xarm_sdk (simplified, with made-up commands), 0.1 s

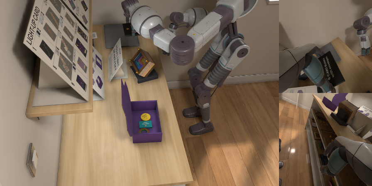R 296 -141 732, 1 1 -100, 67 75 1, 43, tips 22 26 153, 30 90 155, 5 90 155. L 601 -31 1035, 0 0 -100, 1 100 0, 119, tips 22 18 149, 30 -136 151, 6 -135 153. Base. Camera 854 1568 2063, -13 -69 -71, -98 18 1
right.set_servo_cartesian([295.8, -141.3, 731.8, 179.3, -0.1, 138.2])
right.set_gripper_position(308)
right.move_thumb(21.6, 26.3, 152.9)
right.move_index(30.2, 90.1, 154.9)
right.move_middle(5.3, 89.7, 154.6)
left.set_servo_cartesian([601.3, -30.7, 1035.4, -179.9, 0.2, 179.2])
left.set_gripper_position(850)
left.move_thumb(22.1, 18.0, 148.9)
left.move_index(30.2, -135.7, 151.2)
left.move_middle(5.8, -135.4, 152.6)
base.move(0.0, 0.0, 0.0)

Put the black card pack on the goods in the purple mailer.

right.set_servo_cartesian([295.7, -141.2, 731.6, 179.4, 0.0, 138.2])
right.move_thumb(21.7, 26.8, 152.9)
right.move_index(30.2, 90.3, 154.9)
right.move_middle(5.3, 89.8, 154.6)
left.set_servo_cartesian([608.7, 27.4, 1036.4, -180.1, -0.5, 178.7])
left.set_gripper_position(844)
left.move_thumb(20.1, 5.1, 150.9)
left.move_index(29.9, -120.4, 156.3)
left.move_middle(6.5, -125.8, 154.5)
base.move(0.1, 0.0, 0.0)
